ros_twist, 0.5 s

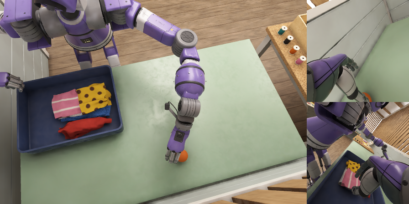R 234 -334 213, 2 21 -98, 9 97 21, 25, tips 15 26 124, 21 67 125, 4 67 125, -13 67 122. L 665 271 153, 13 -4 -99, -82 55 -13, 86, tips 15 4 124, 21 -97 125, 4 -97 125, -13 -98 122. Base. Camera 778 153 1040, -36 10 -93, 25 97 1

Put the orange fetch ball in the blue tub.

right_twist: {linear: {x: 0.000, y: 0.000, z: 0.000}, angular: {x: 0.00, y: 0.00, z: 0.00}}
right_gripper: {position: 0.025}
right_thumb: {thumb_x: 0.000, thumb_y: 0.000, thumb_z: 0.000}
right_index: {index_x: 0.000, index_y: 0.000, index_z: 0.000}
right_middle: {middle_x: 0.000, middle_y: 0.000, middle_z: 0.000}
right_ring: {ring_x: 0.000, ring_y: 0.000, ring_z: 0.000}
left_twist: {linear: {x: 0.029, y: 0.080, z: -0.048}, angular: {x: 0.01, y: 0.01, z: 0.10}}
left_gripper: {position: 0.086}
left_thumb: {thumb_x: 0.000, thumb_y: 0.000, thumb_z: 0.000}
left_index: {index_x: 0.000, index_y: 0.000, index_z: 0.000}
left_middle: {middle_x: 0.000, middle_y: 0.000, middle_z: 0.000}
left_ring: {ring_x: 0.000, ring_y: 0.000, ring_z: 0.000}
cmd_vel: {linear: {x: 0.000, y: 0.000}, angular: {z: 0.000}}
